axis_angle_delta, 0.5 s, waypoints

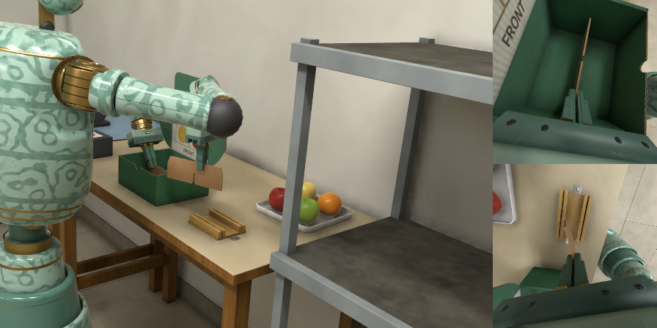R 410 -219 968, -1 -1 -100, -92 -40 1, 2. L 456 118 863, 1 -53 -85, -100 -1 0, 2. Base. Camera -504 -1470 1472, 62 72 -30, 77 -63 8

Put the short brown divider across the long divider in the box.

right position: 2.5 12.0 0.3; rotation: 0.02 0.00 1.00 31.2; gripper: 0.0
left position: 0.0 0.0 -0.2; gripper: 0.0
base: 0.0 0.0 0.0
